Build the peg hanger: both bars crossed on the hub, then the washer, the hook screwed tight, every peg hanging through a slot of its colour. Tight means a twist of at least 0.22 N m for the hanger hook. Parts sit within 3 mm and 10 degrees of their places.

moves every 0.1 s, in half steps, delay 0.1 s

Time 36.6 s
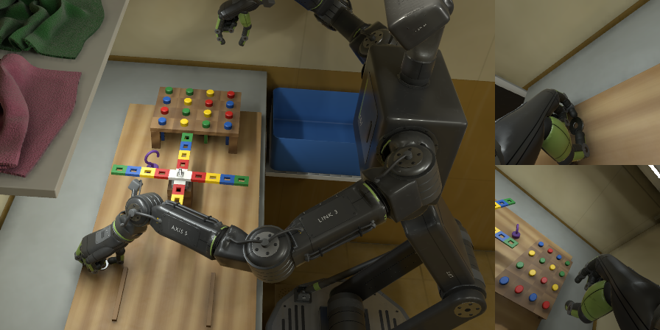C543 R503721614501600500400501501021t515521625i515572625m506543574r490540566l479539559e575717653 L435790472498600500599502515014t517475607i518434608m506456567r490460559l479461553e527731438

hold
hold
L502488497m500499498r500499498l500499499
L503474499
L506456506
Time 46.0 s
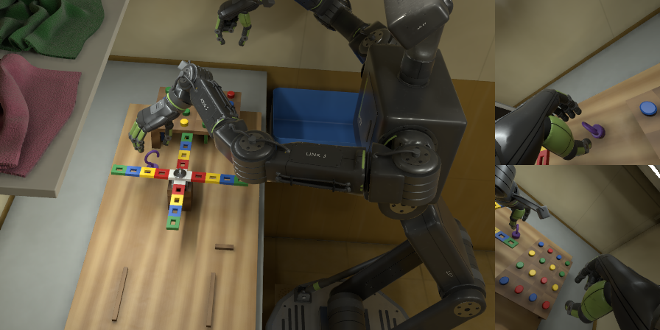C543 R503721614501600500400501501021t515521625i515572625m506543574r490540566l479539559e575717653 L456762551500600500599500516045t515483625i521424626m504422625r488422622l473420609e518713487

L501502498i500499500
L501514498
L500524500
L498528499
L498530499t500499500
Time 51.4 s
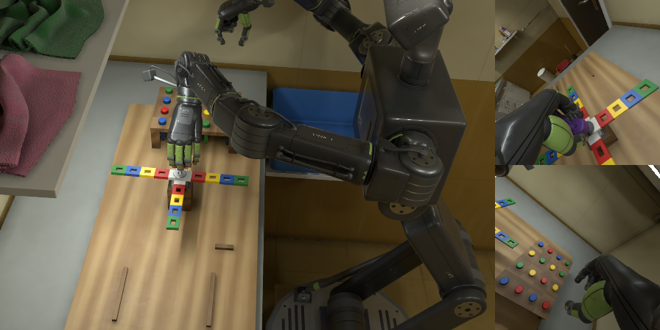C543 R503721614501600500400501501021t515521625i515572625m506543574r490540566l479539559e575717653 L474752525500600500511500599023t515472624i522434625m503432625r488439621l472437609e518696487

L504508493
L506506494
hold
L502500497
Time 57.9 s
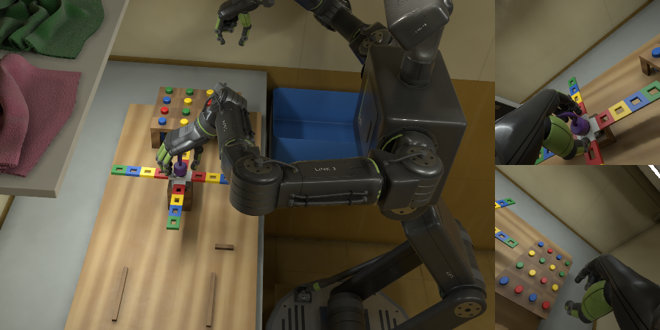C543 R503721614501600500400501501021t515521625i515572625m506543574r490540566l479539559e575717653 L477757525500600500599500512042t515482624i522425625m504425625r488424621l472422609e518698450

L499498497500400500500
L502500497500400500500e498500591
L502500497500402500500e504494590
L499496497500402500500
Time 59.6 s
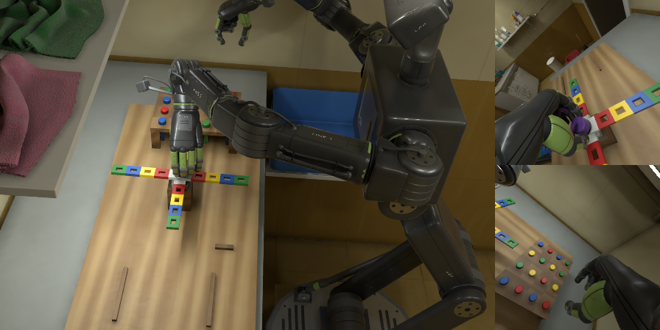C543 R503721614501600500400501501021t515521625i515572625m506543574r490540566l479539559e575717653 L475757524500600500497500600026t515474625i521433626m504433626r488434621l472432610e518698489

L502498501500546500500t502482494i499507498m501502498
L503500499500574500500t502474490i500513496m501506497
L505500499500590500500t501484495i500510497m500505498
L505500499500594500500t500484495i500513497m500508498r500502500l500502500
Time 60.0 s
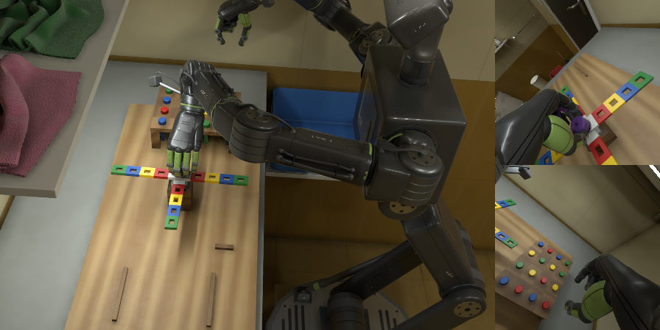C543 R503721614501600500400501501021t515521625i515572625m506543574r490540566l479539559e575717653 L475757525500600500539500592024t516469623i521430625m504430625r488434621l473432610e517695478

L503500499500594500500t500482495i499514497
L503502499500594500500t500484495i499512497r500502500
L504502500500594500500t501482494i499512497
L505502499498592499500t502479493i500513497
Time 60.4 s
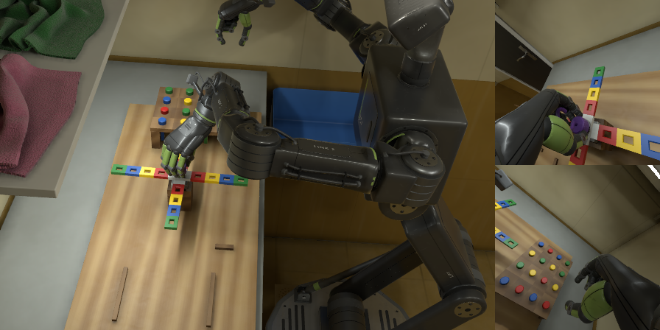C543 R504721614501600500400501501021t515521625i515572625m506543574r490540566l479539559e575717653 L476757525500600500585500552024t515471624i521432625m504431625r488436621l473434610e516692465

L505502499499592497500t502476491i500514496m501508497
L504502500499594497500
L505502499501594498500i499516495m501510497r500501500l500502500
L506502497501594498500
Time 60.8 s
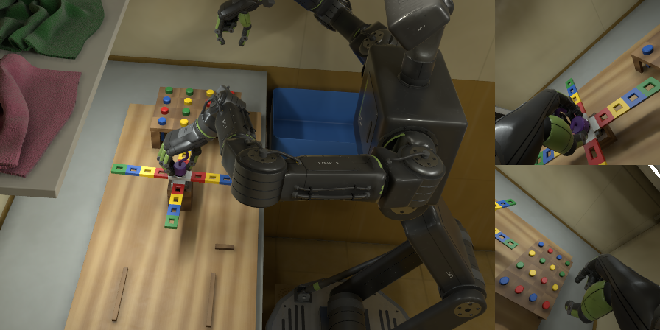C543 R503721614501600500400501501021t515521625i515572625m506543574r490540566l479539559e575717653 L477757525500600499597500475023t515470623i521432625m504431625r488436621l473434610e520693444

L506502497499594497500
L506502497499594497500
L506502497501592494500
L505504496501594494500
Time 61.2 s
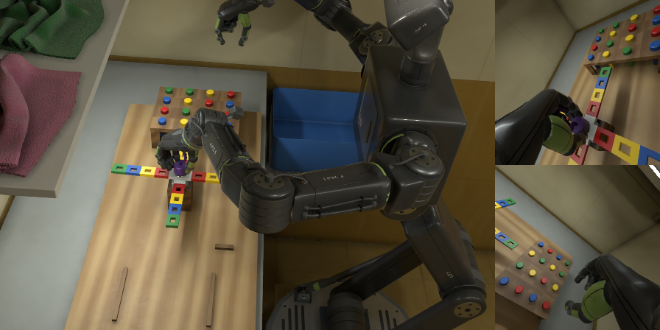C543 R503721614501600500400501501021t515521625i515572625m506543574r490540566l479539559e575717653 L477757524499600499565500424023t515470623i520432625m504431625r488437621l473436610e522695437

L505504496499598497500
L505504496501602498500
L504502498500600496500
L504504498500596496500
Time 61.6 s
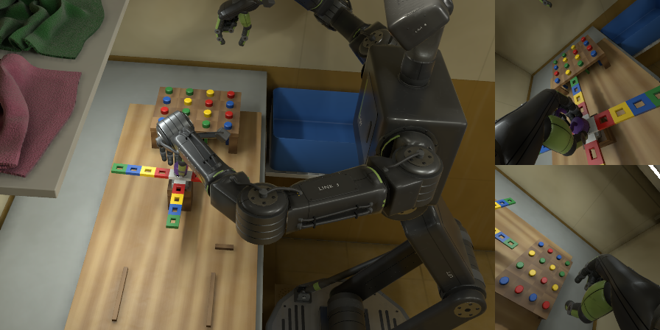C543 R503721614501600500400501501021t515521625i515572625m506543574r490540566l479539559e575717653 L476757523498600500491500400023t515470623i520432625m504432625r488437621l473436610e519707445

L505502499500590496500
L507502500500558496500
Lt503475491i500515496m500509497
hold
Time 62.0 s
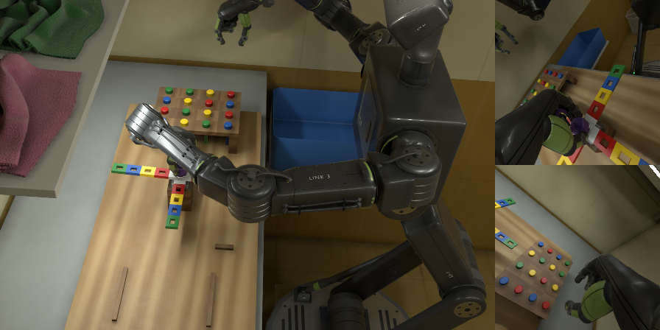C543 R503721614501600500400501501021t515521625i515572625m506543574r490540566l479539559e575717653 L476757523499600501443500418023t515471624i520433625m504432625r488437621l473436610e516709457

hold
hold
L503498499499488497500t502481494i500511497m501506498
L505498499499472497500t501493498i500504499m500502499
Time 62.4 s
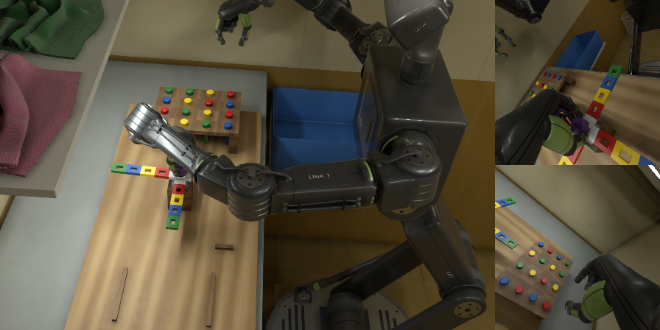C543 R503721614501600500400501501021t515521625i515572625m506543574r490540566l479539559e575717653 L476757523499600501443500418023t515471624i521433625m503432625r488437621l473436610e516709458

L507500500499442497500t500501500i500499500m500499500r500499500l500499500
L507498500500416500500t500503500i499497500m500497500r500496500l500496500e520492417
L507498500500408500500t501504500i500494500m500495500r500494500l500494500
L506496501502410501500t501509500i500491500m500492500r500490500l501489500e517462443
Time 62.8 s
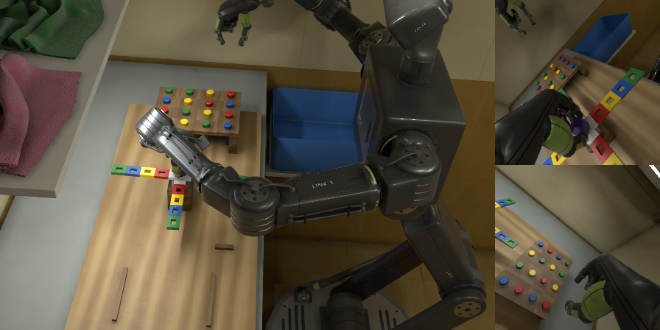C543 R503721614501600500400501501021t515521625i515572625m506543574r490540566l479539559e575717653 L477757523500600499488499401029t514474624i521431625m504429625r488435621l473433610e520707442

L505496503502418501500i500495500r500491500l500490500
L503496502502424501500t500505500m500498500e510450478
L502498501502426501500
L502498501502426501500e501482503
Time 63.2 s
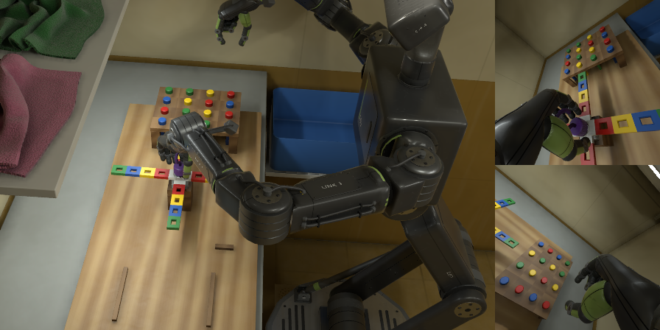C543 R503721614501600500400501501021t515521625i515572625m506543574r490540566l479539559e575717653 L477757524500600499546500411043t515482624i521425625m504423625r488425621l473423610e523697436

Re498500499 L502496501502426501500e495526509
L499496502502422501500e489534519
L497496501503412502500
L499500502502404501500
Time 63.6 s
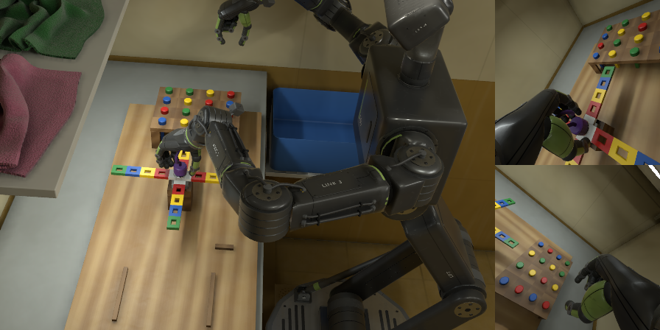C543 R503721614501600500400501501021t515521625i515572625m506543574r490540566l479539559e575717653 L477757524501600500587499450042t515482624i521425625m504424625r488425621l472422610e521701440

L499498502502402501500
L497498501500400500500e479492589
L498498499500400500500e483488594
L499498497499402502500
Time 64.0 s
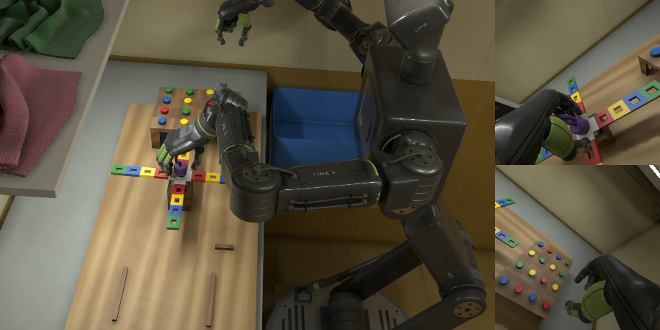C543 R503721614501600500400501501021t515521625i515572625m506543574r490540566l479539559e575717653 L477757525501600501599499512042t515482624i521425625m504424625r488425621l472422610e517701452

L499500497500400500500e495500594
L499500497499400497500e503476596
L499496497498402499500e508476595
L499496497499402502500
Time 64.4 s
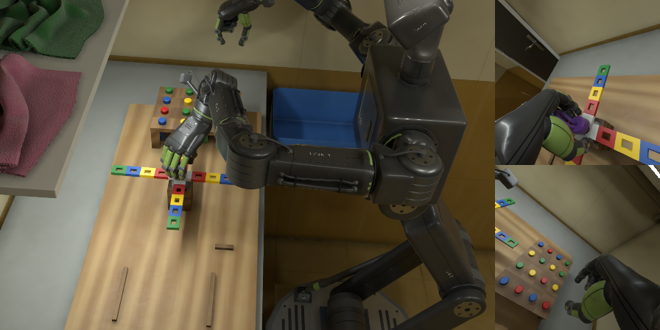C543 R503721614501600500400501501021t515521625i515572625m506543574r490540566l479539559e575717653 L476758525501600501565499576042t515482624i521425625m504424625r488425621l472422610e516698472

L500498496500402500500
L501500494500416500500
L502498497500452500500
hold
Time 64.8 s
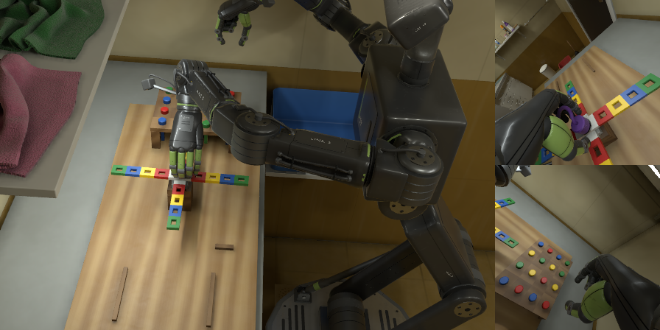C543 R503721614501600500400501501021t515521625i515572625m506543574r490540566l479539559e575717653 L475757525500600500496500600042t515482624i521425625m504424625r488425621l472422610e519699490

hold
hold
hold
L502498497t500498500i500501500m500502500r500502500l500501500
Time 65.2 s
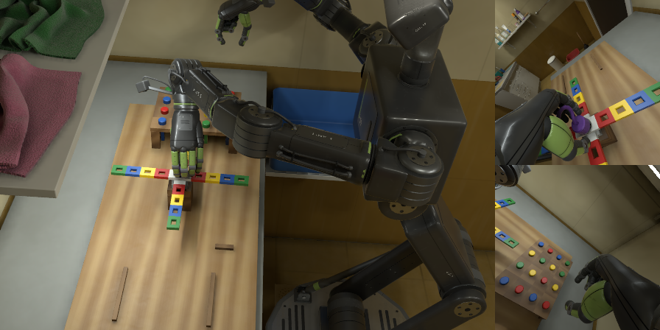C543 R503721614501600500400501501021t515521625i515572625m506543574r490540566l479539559e575717653 L475757525500600500494500600042t515482624i521425625m504424625r488425621l472422610e519699491

L502498497500502500500t500489500i500511500m500512500r500512500l500510500
L500496496499506502500
L500496496501514503500t500499500i500502500m500501500r500504500l500505500
L502498497502524501500t501496499i500500499m501497499r500499500
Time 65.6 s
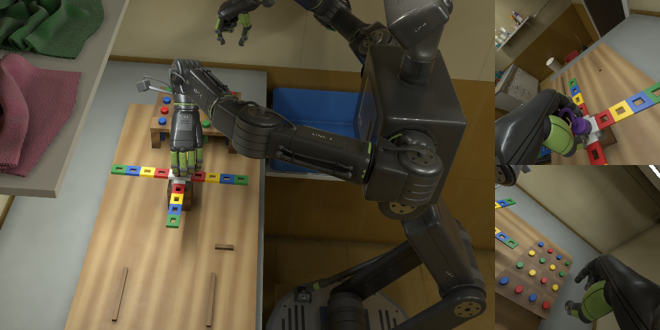C543 R503721614501600500400501501021t515521625i515572625m506543574r490540566l479539559e575717653 L475757524500600500499500600028t515475624i521432625m503433626r488435621l472431610e518698489

L501500498500546500500t501485496i500505498m501500499
L503500499500574500500t502475492i500512497m500505498
L504498500500590500500t501482494i500510497m500505498
L504500498500594500500
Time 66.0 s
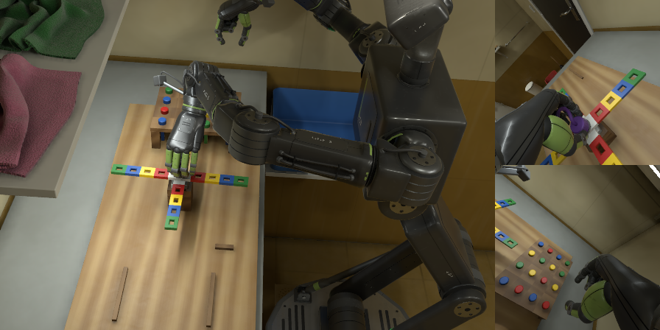C543 R503721614501600500400501501021t515521625i515572625m506543574r490540566l479539559e575717653 L475757525500600500539500592024t516470623i521431625m504430625r487433622l472430610e517696482

L504500498500592500500t501484495i499511497m501506498
L504500498498592499500t501482494
L504502498498594499500t501479493i499514497m501509498r500503500l500504500
L504502498500594500500
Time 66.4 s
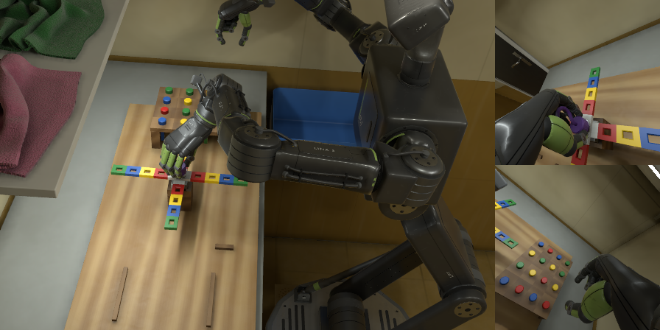C543 R504721614501600500400501501021t515521625i515572625m506543574r490540566l479539559e575717653 L476757525500600500593500536023t516470623i521432624m504431624r487433622l472431610e517692461

L504502498500594500500
L505502499499594497500
L505502499499594497500
L505504499499594497500
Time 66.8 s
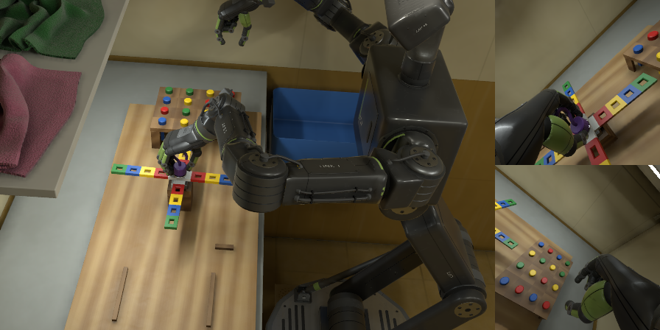C543 R503721614501600500400501501021t515521625i515572625m506543574r490540566l479539559e575717653 L477757525500600499597500475023t516470623i521433625m504431625r487436621l472434610e519692447

L506504497499594497500
L506502497499594497500
L506502497501590494500
L506504497501592494500
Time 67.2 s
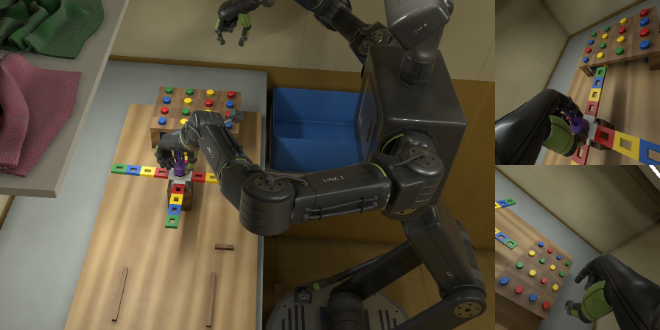C543 R503721614501600500400501501021t515521625i515572625m506543574r490540566l479539559e575717653 L477757524500600499552500414023t516470623i521433625m504431625r487436621l472434610e522697436

L505504496499598497500
L505504496501600498500
L505504496500598496500
L505504496500596496500
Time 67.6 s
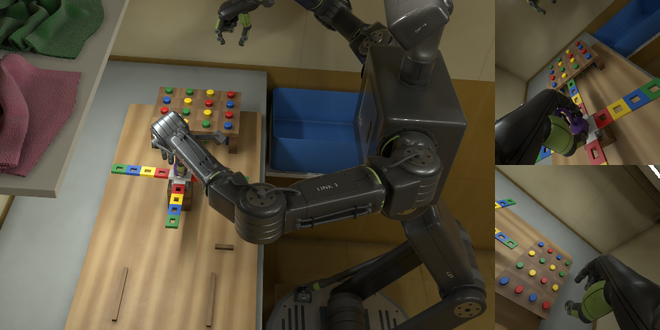C543 R503721614501600500400501501021t515521625i515572625m506543574r490540566l479539559e575717653 L476757523499600500483500401023t516470623i521433625m504431625r487436621l472434610e519707445

L505502499499590497500
L507502500499558497500
Lt500478492
L508502498
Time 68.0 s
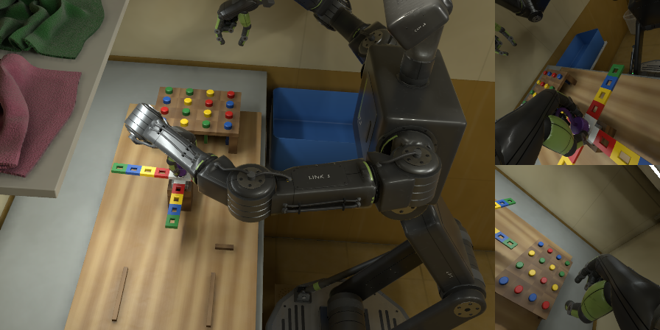C543 R503721614501600500400501501021t515521625i515572625m506543574r490540566l479539559e575717653 L476757523498600501443500418023t516471623i521433625m504432625r487436621l472434610e517709457

hold
hold
hold
L503498499499488497500t500483494i500510497m500506498
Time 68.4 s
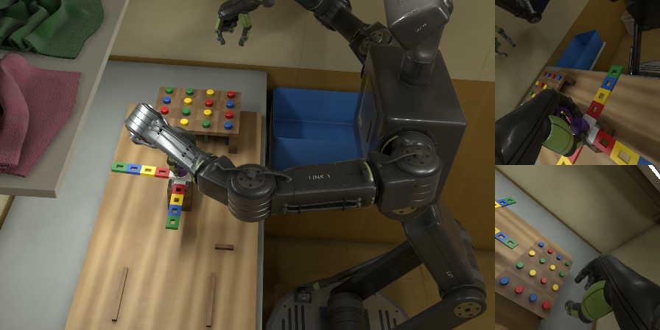C543 R503721614501600500400501501021t515521625i515572625m506543574r490540566l479539559e575717653 L476757523499600501443500418023t516471623i521433625m504432625r487436621l472434610e517709457

L504500498499472497500t500494498i500503499m500502499
L506500497498440499500t500501500i500499500m500499500r500499500l500499500
L508498498500412500500t501503500i499496500m500497500r500496500l500496500e517492418
Re498502499 L507498500502408501500t502504500i500494500m500495500r500494500l500494500e521474422
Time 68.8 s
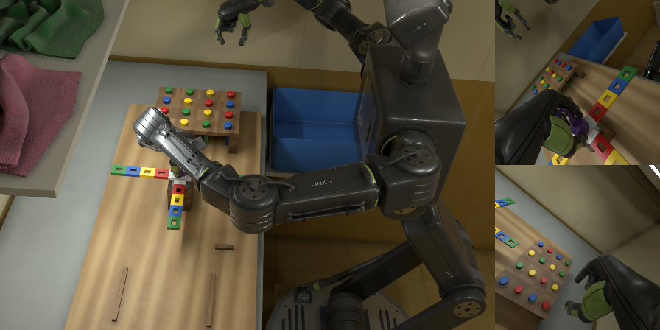C543 R503721614501600500400501501021t515521625i515572625m506543574r490540566l479539559e575717653 L477757523499600499481499402027t514473623i521432625m504429625r487434622l472433610e519708445

L504496500502412501500t501509500i500492500m500493500r500490500l500489500e517458443
L502494504502418501500t500507501i500495500m500494500
L503500502502424501500i500498501m500498501
L502498501502428501500t500502501m500501501
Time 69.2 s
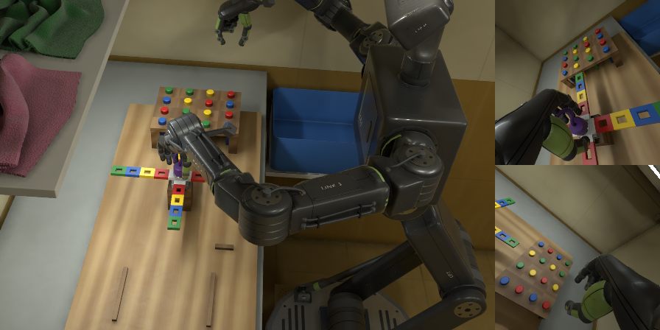C543 R503721614501600500400501501021t515521625i515572625m506543574r490540566l479539559e575717653 L477757523500600499535500406042t515480624i521425625m504423625r487425622l472423610e522702437

L502496501502428501500m500502500e500478504
L502496501502424501500
L499496502503420502500
L499496502503412502500
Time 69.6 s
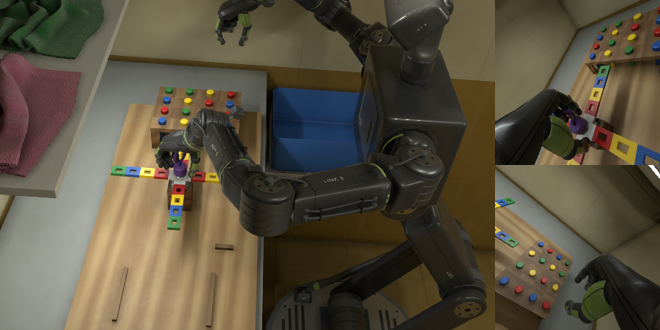C543 R503721614501600500400501501021t515521625i515572625m506543574r490540566l479539559e575717653 L478757524500600500578500438042t515482624i521425626m504425625r487424622l472422610e522696437

L499496502502402501500
L499496502502396501500
L499498502502396501500e478500594
L497500501502396501500
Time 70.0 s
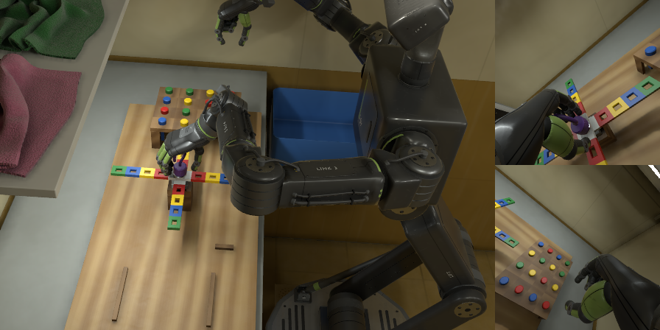C543 R503721614501600500400501501021t515521625i515572625m506543574r490540566l479539559e575717653 L477757525500600501599500515042t515482624i521425626m504425625r487424622l472422610e517695454

L498498499500394500500e490508598
L501500498501394498500
L501500498501396498500e503504596
L502500497501396498500
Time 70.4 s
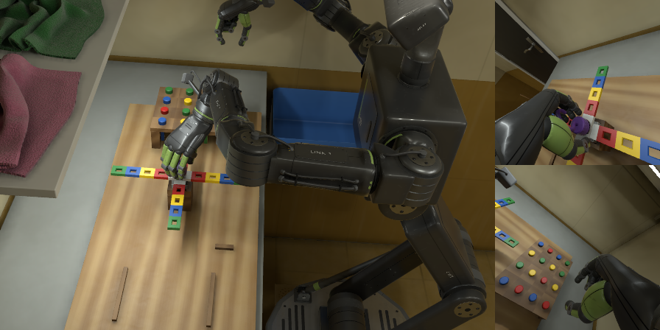C543 R503721614501600500400501501021t515521625i515572625m506543574r490540566l479539559e575717653 L476757525500600501566500575042t515482624i521425626m504425625r487424622l472422610e516698469

L499496497500400500500
L502500497500432500500e509516561
L504500498500474500500
L502496497500496500500
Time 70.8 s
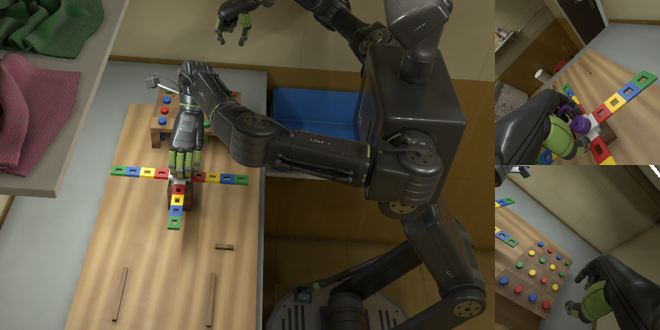C543 R503721614501600500400501501021t515521625i515572625m506543574r490540566l479539559e575717653 L475757525500600500512500599042t515482624i521425626m504425625r487424622l472422610e517700485

hold
hold
Lt500496500i500505500m500503500r500504500l500502499
L501498498500504500500t500488500i500512500m500512500r500512500l500510499
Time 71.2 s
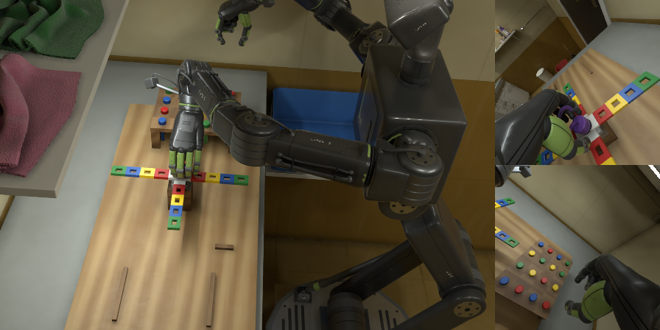C543 R503721614501600500400501501021t515521625i515572625m506543574r490540566l479539559e575717653 L475757525500600500512500599042t515482624i521425626m504425625r487425622l472422610e518700486

L499498497500508500500i500506500r500511500l500511500
L499498497500514500500t500499500i500502499m500499500r500505500l500506500
L501498498500524500500t501495498i500504498m500497499
L501498498500548500500t501484495i500510497m500500498
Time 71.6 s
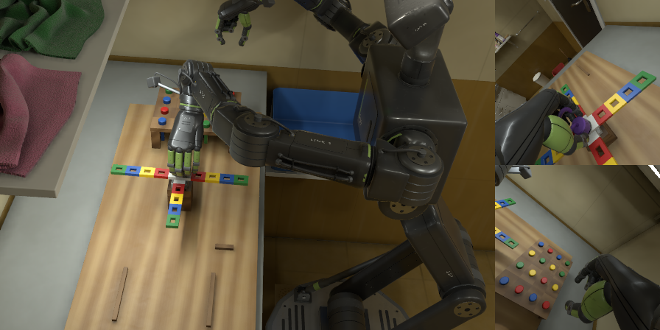C543 R503721614501600500400501501021t515521625i515572625m506543574r490540566l479539559e575717653 L475757525500600500520500598029t515475625i521431626m504431625r487435622l472432609e517699485

L503500499500576500500t502478492i499513496m500504498
L505500499500590500500t500489497i499508498m500502499
L505500499500592500500t500488497i499511498m501506499r500503500l500504500
L504500498500592500500t500485496i500513497m501507499
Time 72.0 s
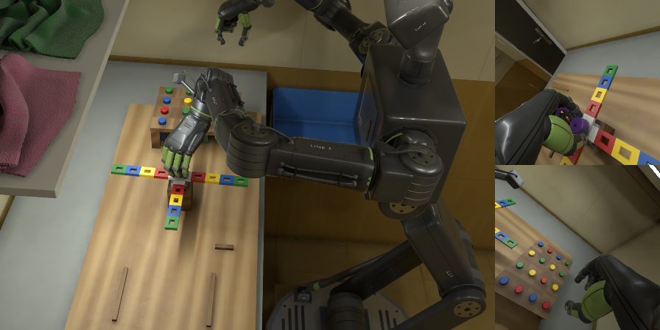C543 R504721614501600500400501501021t515521625i515572625m506543574r490540566l479539559e575717653 L476758525500600500576500565024t516471623i521433625m504430624r487434622l472432609e516695469

L504502498500592500500t501482494i500514496
L505502499500594500500t501477492i499515496m500507498
L505502499499594497500i499514496
L505502499499592497500t502476492i499515496m501508498r500501500l501501500
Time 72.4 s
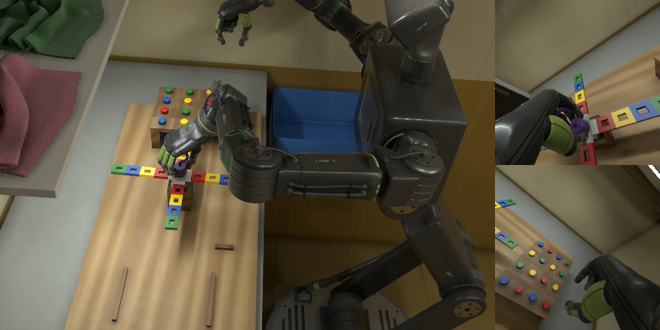C543 R503721614501600500400501501021t515521625i515572625m506543574r490540566l479539559e575717653 L476758525500600500600500500023t516471623i521434625m503431625r487437622l472435609e518695451

L506502497499592497500m501508498
L506502497499594497500
L506502497499594497500
L506502497499594497500
